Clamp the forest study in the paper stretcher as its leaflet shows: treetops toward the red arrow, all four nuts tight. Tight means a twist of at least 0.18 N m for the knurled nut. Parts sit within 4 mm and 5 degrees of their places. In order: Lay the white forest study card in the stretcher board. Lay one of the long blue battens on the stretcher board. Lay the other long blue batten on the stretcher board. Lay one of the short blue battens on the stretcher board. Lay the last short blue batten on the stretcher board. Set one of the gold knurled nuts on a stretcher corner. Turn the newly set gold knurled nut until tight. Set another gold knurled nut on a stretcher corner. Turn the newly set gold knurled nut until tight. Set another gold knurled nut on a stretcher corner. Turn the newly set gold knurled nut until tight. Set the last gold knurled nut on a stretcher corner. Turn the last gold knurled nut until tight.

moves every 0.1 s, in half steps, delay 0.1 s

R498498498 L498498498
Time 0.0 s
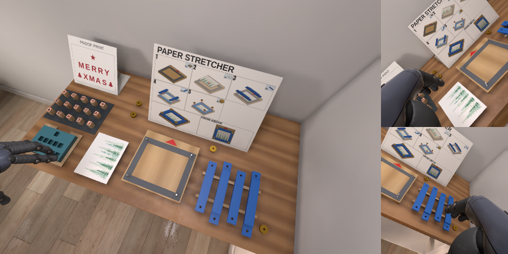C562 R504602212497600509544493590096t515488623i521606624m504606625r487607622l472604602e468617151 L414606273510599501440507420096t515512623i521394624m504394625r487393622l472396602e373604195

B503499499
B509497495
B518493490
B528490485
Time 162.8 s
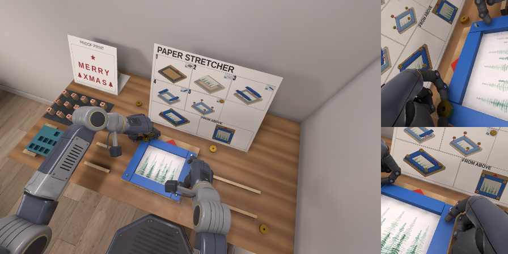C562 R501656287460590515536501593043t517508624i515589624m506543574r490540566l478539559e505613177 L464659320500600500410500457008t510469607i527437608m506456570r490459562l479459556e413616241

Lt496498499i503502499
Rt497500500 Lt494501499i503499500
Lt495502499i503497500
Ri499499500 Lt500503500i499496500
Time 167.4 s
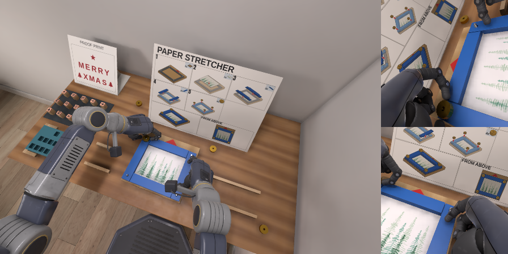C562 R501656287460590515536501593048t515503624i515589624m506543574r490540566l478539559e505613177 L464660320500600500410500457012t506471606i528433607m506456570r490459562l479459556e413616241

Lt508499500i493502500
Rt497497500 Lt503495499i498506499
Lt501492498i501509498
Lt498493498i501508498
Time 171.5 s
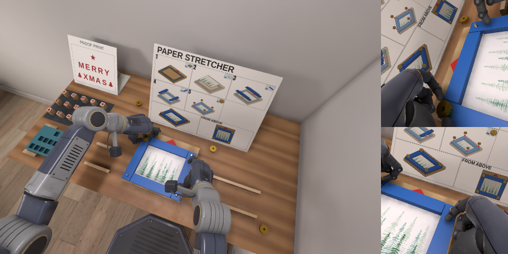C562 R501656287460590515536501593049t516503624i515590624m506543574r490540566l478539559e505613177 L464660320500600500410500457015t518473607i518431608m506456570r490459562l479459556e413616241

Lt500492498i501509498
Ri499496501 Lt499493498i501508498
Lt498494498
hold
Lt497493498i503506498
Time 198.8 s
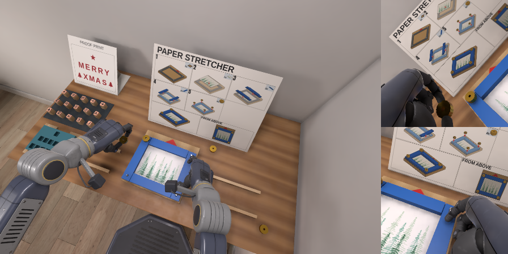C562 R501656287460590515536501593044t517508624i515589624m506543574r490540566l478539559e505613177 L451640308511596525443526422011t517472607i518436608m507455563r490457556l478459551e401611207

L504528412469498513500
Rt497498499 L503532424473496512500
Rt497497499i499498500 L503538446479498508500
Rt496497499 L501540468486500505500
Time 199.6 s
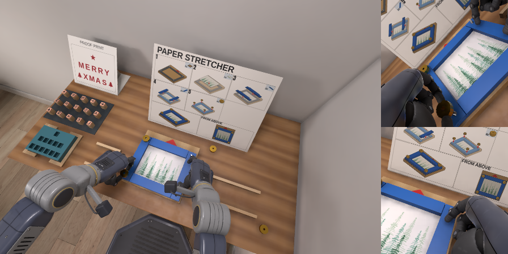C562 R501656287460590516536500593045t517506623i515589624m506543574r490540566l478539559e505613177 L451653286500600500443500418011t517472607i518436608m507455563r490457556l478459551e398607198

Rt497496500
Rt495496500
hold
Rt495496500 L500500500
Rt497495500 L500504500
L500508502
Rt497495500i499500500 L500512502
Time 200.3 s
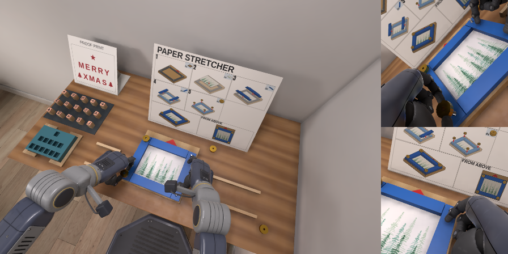C562 R501656287460590515536500593045t516506623i515589624m506543574r490540566l478539559e505613177 L451654286500600500443500418011t517472607i518436608m507455563r490457556l478459551e398607198

L500518502
L500518502500498500500
Rt497495500 L500516500
L502512498
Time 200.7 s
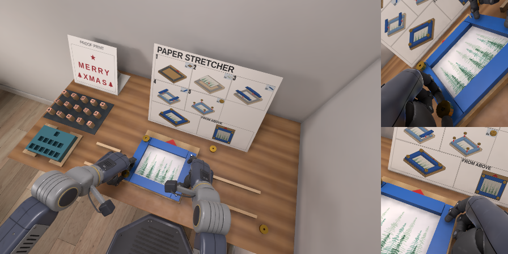C562 R501656287460590515536500593047t516505624i515589624m506543574r490540566l478539559e505613177 L451658287500600500444500417011t517472607i518436608m507455563r490457556l478459551e398607198

L500510498
Rt498496499 L500508498
hold
Ri499500500
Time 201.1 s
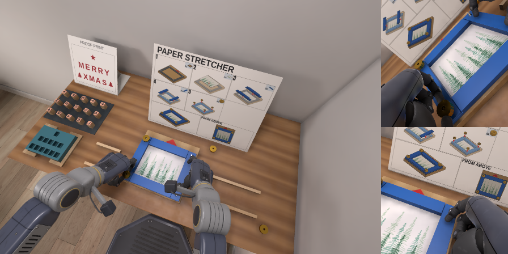C562 R501656287460590515536500593049t516503623i515589624m506543574r490540566l478539559e505613177 L451659287500600500444500417011t517471607i518436608m507455563r490457556l478459551e398607198

Rt495498500
hold
Rt495499500 Li500502499m500500501r500500501l500500501
Rt496499500 Lt500502500i500496500m500500502r500501502l500500502
Rt497499500 Lt500503500i500495500m500500503r500501502l500501502
Lt501503500m500500503r500501502l501501502
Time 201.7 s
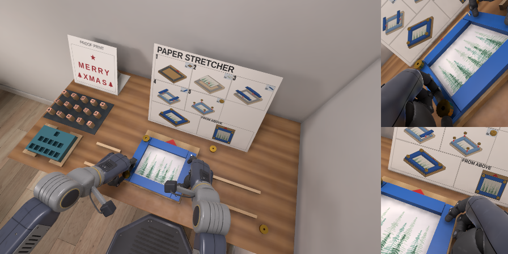C562 R501656287460590515536500593049t516503623i515590624m506543574r490540566l478539559e505613177 L451659287500600500444500417013t517472606i518434608m507455564r490458557l478459552e398607198

Li499498500r500500502
Rt498499500 Lt502500500m500500502l501500502
Rt496500500 Li499501500
Lt501497499i500504499m500500502r500500501
Rt497500501 Lt500494499i501508499
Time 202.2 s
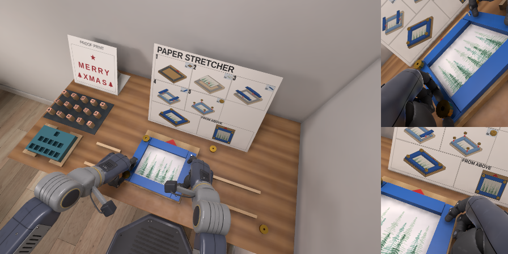C562 R501656287460590515536500593049t516503624i515589624m506543574r490540566l478539559e505613177 L451659287500600500444500417016t519474606i517431608m507455567r490458560l479460555e398607198

Lt500492498i502509498r500500501l500500501
Rt497500500i500499501 Lt498493498i501508498
hold
Lt497493498i502506498
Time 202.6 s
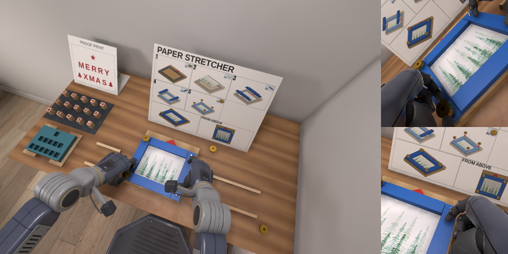C562 R501656287460590515536501593048t517503624i515590624m506543574r490540566l478539559e505613177 L451659287500600500444500417011t518472606i518436608m507455569r490458561l478460556e398607198

Ri499499500 Lt497493498i504507498
Lt496492498m500500501
Lt496492498i504508497
Lt496491498i503508497r500501501
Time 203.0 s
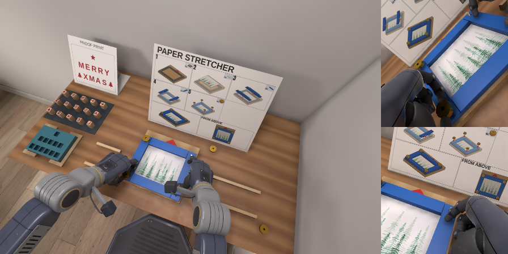C562 R501656287460590515536500593048t517503624i515589624m506543574r490540566l478539559e505613177 L451659287500600500444500417010t514471607i521436608m507455569r490458561l478460556e398607198

Rt497501500 Lt497491498
Lt498491498i500508497
Lt497499500i503502500
Lt496502500i504499500
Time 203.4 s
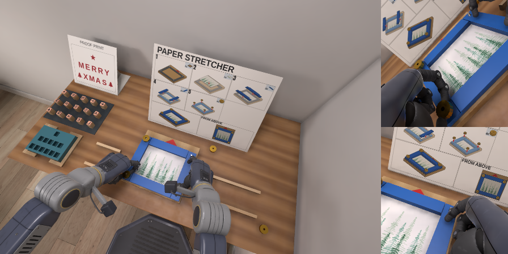C562 R501656287460590515536500593048t517503624i515589624m506543574r490540566l478539559e505613177 L451659287500600500444500417007t508468607i527438608m507455570r490459562l478460556e398607198

Lt497503500i503497500
Lt501503499i498496499
Lt507504500i493495500
Lt512504500i489496500
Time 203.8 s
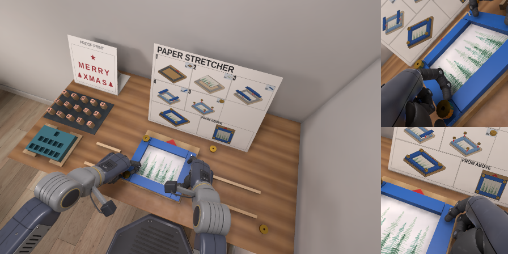C562 R501656287460590515536500593048t517503624i515589624m506543574r490540566l478539559e505613177 L451659287500600500444500417010t504471607i530436608m507455570r490459562l478460556e398607198

Lt512503500i490497500
Rt497502500 Lt508499499i494501499
Lt503496499i498506499
Ri498498500 Lt501492498i501509498
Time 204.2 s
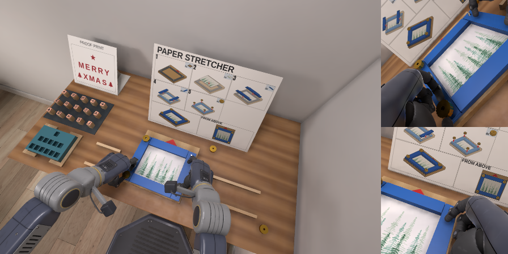C562 R501656287460590515536500593048t517503624i515590624m506543574r490540566l478539559e505613177 L451659287500600500444500417016t518474606i518432608m507455570r490459562l478460556e398607198

Lt499492498i501508498
Li501507498
Lt498493498i501506498
Lt498493498i503507498
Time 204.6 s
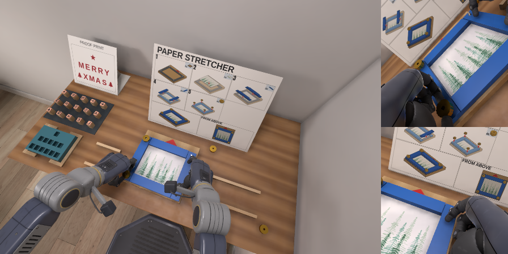C562 R501656287460590515536500593048t516503624i515590624m506543574r490540566l478539559e505613177 L451659287500600500444500417011t517471606i518436608m507455570r490459562l478460556e398607198

Ri499498500 Lt496493498i504507498
Lt496492498i505508498
Lt496491498
Lt497491498i502508497
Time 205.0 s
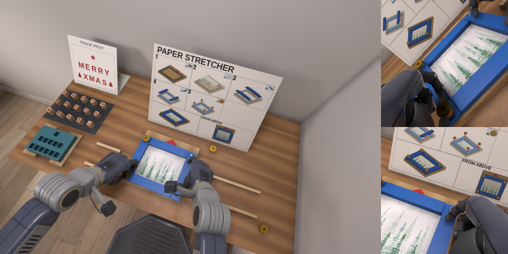C562 R501656287460590515536500593048t516503624i515590624m506543574r490540566l478539559e505613177 L451659287500600500444500417009t512471607i524437608m507455570r490459562l478460556e398607198

Li501508497
Rt497502499 Lt498498500i503502500
Ri499497500 Lt497501500i503499500
Lt496503500i503497500
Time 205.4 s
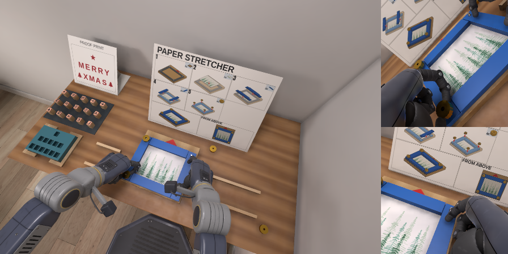C562 R501656287460590515536500593048t516503623i515590624m506543574r490540566l478539559e505613177 L451659287500600500444500417006t507468607i529439609m507455570r490459562l478460556e398607198

Rt498503500 Lt499503499i500497499
Lt505503499i496496499
Ri500496500 Lt511503500i490495500
Lt512503500i488496500
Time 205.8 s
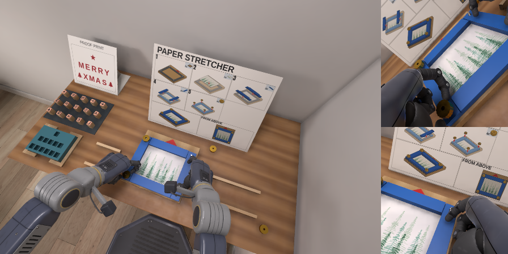C562 R501656287460590515536500593048t516504623i515590624m506543574r490540566l478539559e505613177 L451659287500600500444500417012t508472606i528435608m507455570r490459562l478460556e398607198

Lt509501500i491499500
Rt496503500 Lt505498499i497504499
Rt497503500i499495501 Lt501494499i500508499
Lt500492498i501509498
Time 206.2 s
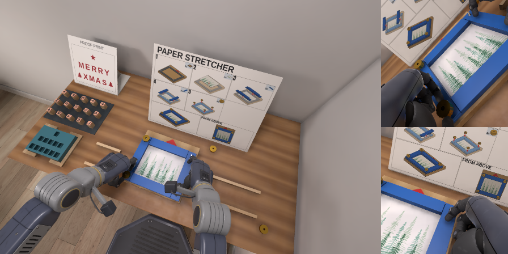C562 R501656287460590515536501593048t517504623i515590623m506543574r490540566l478539559e505613177 L451659287500600500444500417013t518473606i518434607m507455570r490459562l478460556e398607198

Rt497504500 Lt499493498i501507498
Lt498493499
Rt497505500 Lt497493498i502506498
Lt497493498i504507498
Lt496492498i505507498
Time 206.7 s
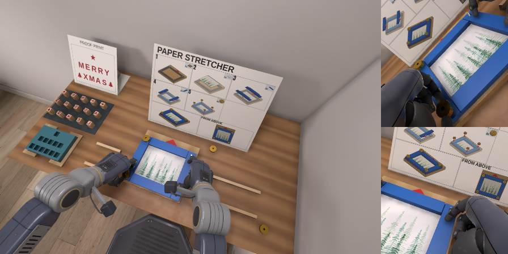C562 R501656287460590515536500593048t517504623i515590624m506543574r490540566l478539559e505613177 L451659287500600500444500417011t516471607i518436608m507455570r490459562l478460556e398607198

Ri499495500 Lt496492498i504508498
Rt498506500 Lt497491498i503508497
Lt498491498i502508497
Ri499495500 Lt499491498i500508497
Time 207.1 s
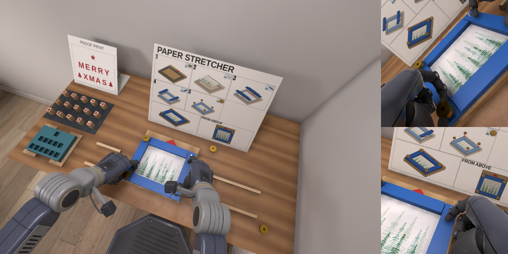C562 R501656287460590515536500593047t517505623i515590624m506543574r490540566l478539559e505613177 L451659287500600500444500417008t510470607i525438608m507455570r490459562l478460556e398607198

Rt498506500 Lt497500500i502501500
Ri499494501 Lt496503500i503498500
Rt499506501 Li502497499
Lt502503499i498496499
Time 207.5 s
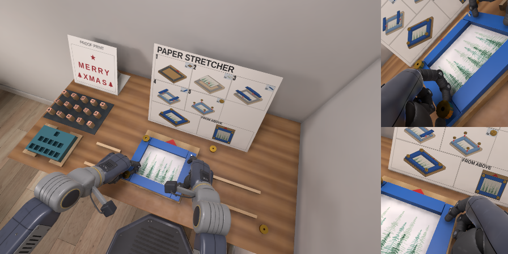C562 R501656287460590515536500593046t517506623i515590624m506543574r490540566l478539559e505613177 L451659287500600500444500417007t506469607i529438608m507455570r490459562l478460556e398607198

Rt499505500 Lt508504500i492495500
Lt513504499i489496500
Lt511502500i490498500
Rt498503500i498495500 Lt507499499i495502499
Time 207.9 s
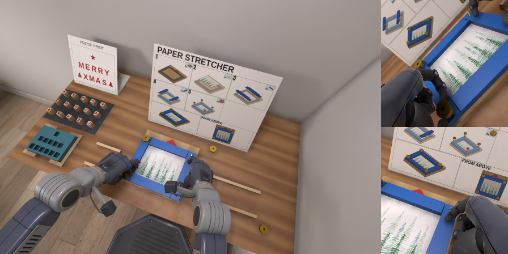C562 R501656287460590515536500593043t517508624i515589625m506543574r490540566l478539559e505613177 L451659287500600500444500417014t512473607i523433608m507455570r490459562l478460556e398607198

Lt502495499i498506499
Lt501492499i501509499
Ri499495499 Lt499493499i501508499
Rt498502500 Li501507498
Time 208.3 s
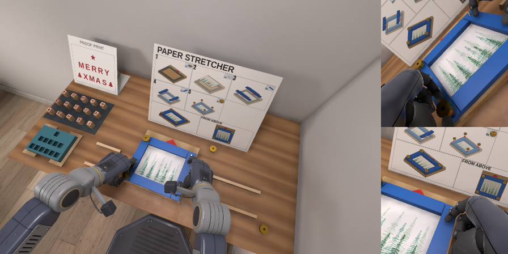C562 R501656287460590515536500593043t517508624i515589624m506543574r490540566l478539559e505613177 L451659287500600500444500417011t518472606i518436608m507455570r490459562l478460556e398607198

Lt498493498i502506497
Ri499497500 Lt497493497i503507497
Lt496492497i504507497
Lt496492498i504507498
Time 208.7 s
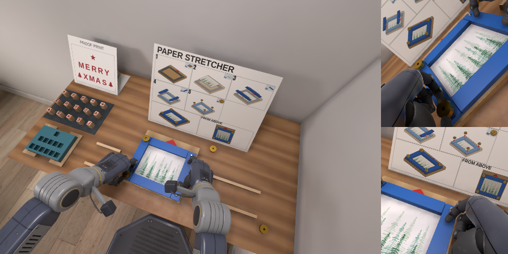C562 R501656287460590515536501593042t517509624i515588623m506543574r490540566l478539559e505613177 L451659287500600500444500417011t515471607i520436608m507455570r490459562l478460556e398607198

Rt497501500 Lt496491498i504508497
L500502500i503508497
Ri499498501 Lt499491498i501508497
Ri500498501 Lt498499500i502502500
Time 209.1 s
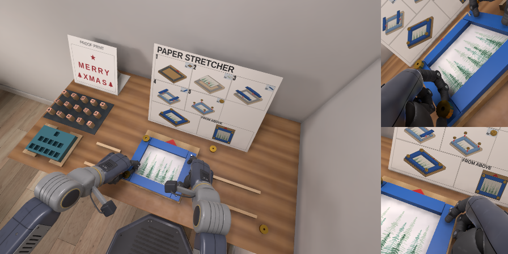C562 R501656287460590515536501593042t517509624i515588623m506543574r490540566l478539559e505613177 L451659287500600500444500417007t508469606i527438608m507455570r490459562l478460556e398607198

Rt497500500 Lt497502500i503499500
Ri500499501 Lt497503500i503497500
Lt500503500i500496500
Lt506504500i494495500
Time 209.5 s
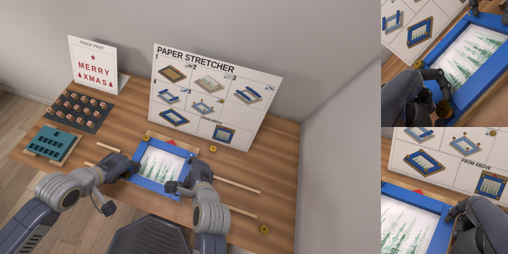C562 R501656287460590516536500593042t517508624i515587624m506543574r490540566l478539559e505613177 L451659287500600500444500417009t505470607i530437608m507455570r490459562l478460556e398607198

Rt497499500i499500500 Lt511504500i489496500
Lt513503500i489497500
Ri500501500 Lt508500499i493501499
Lt504496499i498505499
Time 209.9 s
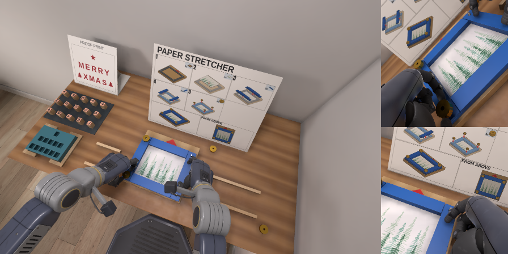C562 R501656287460590516536500593042t517509624i515588624m506543574r490540566l478539559e505613177 L451659287500600500444500417016t517474607i519432608m507455570r490459562l478460556e398607198

Rt497498500i500502500 Lt501493498i500508498
Lt500492498i501508498
Lt498493499i501507498
hold
Rt497497500i499503500 Lt497493498i503507498
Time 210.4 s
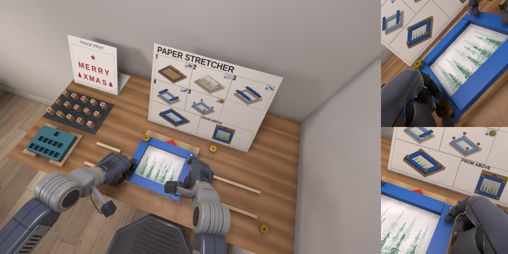C562 R501656287460590516536500593042t517509624i515588624m506543574r490540566l478539559e505613177 L451659287500600500444500417011t518472606i518436608m507455570r490459562l478460556e398607198

Lt497493498i504507498
Lt496492497i505508497
Rt497496500 Lt496492498
Ri499504499 Lt496491498i502508497
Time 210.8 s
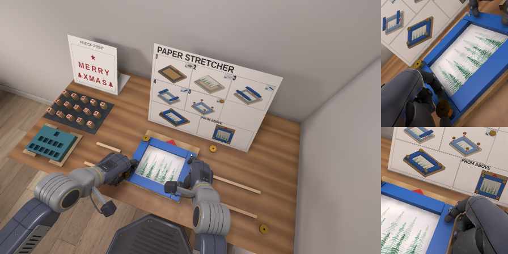C562 R501656287460590516536500593042t517509624i515588624m506543574r490540566l478539559e505613177 L451659287500600500444500417010t513471607i522437608m507455570r490459562l478460556e398607198

Lt498491498i501508497
hold
Lt497500500i503500500
Rt496495499i499503500 Lt496503500i503497500
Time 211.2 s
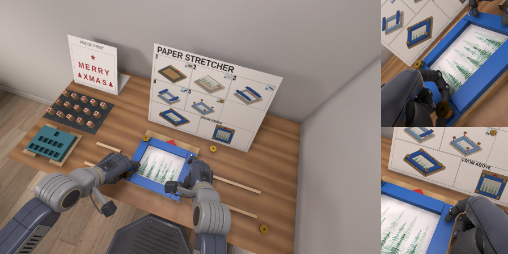C562 R501656287460590515536501593043t517508624i515589624m506543574r490540566l478539559e505613177 L451659287500600500444500417006t507468607i528439608m507455570r490459562l478460556e398607198

Lt498503500i502496500
Lt503504500i497495500
Rt495496500 Lt509504500i491495500
Rt496496500 Lt513503500i488496500
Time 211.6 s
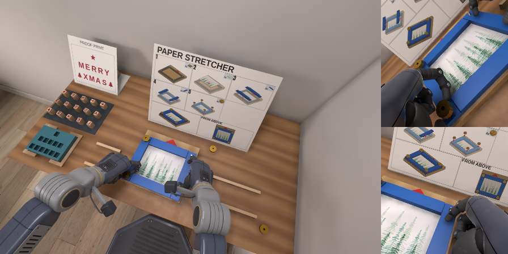C562 R501656287460590515536500593045t517507623i515589623m506543574r490540566l478539559e505613177 L451659287500600500444500417011t505471607i530435608m507455570r490459562l478460556e398607198

Rt496495500 Lt511501500i491499500
Ri499503501 Lt506498499i496503499
Lt502495498i500508498
Rt496495500 Lt500492498i501510498
